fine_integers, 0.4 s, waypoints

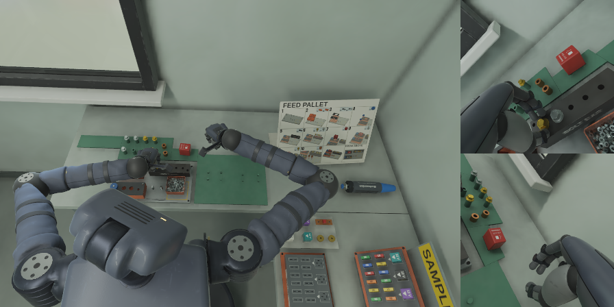R 560 -200 147, 15 -1 -99, 91 40 14, 19, tips 15 30 124, 23 64 125, 6 64 126, -10 40 66, -22 39 60. L 529 46 60, 8 3 -100, -99 13 -7, 19, tips 15 -30 125, 24 -63 125, 7 -64 125, -10 -41 63, -22 -39 57. Camera -82 -153 1062, 54 -10 -84, -11 -99 5
56003,-20004,14703,16471,25158,1153,1894,1496,3000,12391,2348,6365,12529,633,6424,12568,-1019,4022,6634,-2161,3881,5959,52875,4643,5995,-20276,22986,-484,1928,1533,-2956,12450,2429,-6336,12523,650,-6434,12520,-999,-4136,6286,-2162,-3889,5748

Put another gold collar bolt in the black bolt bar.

56003,-20004,14703,16471,25157,1153,1873,1499,2978,12394,2319,6303,12520,631,6475,12565,-1028,3988,6592,-2131,3873,5963,52862,5072,8386,-20276,22987,-490,1968,1547,-3009,12460,2329,-6336,12523,652,-6361,12536,-1000,-4091,6443,-2084,-3886,5886
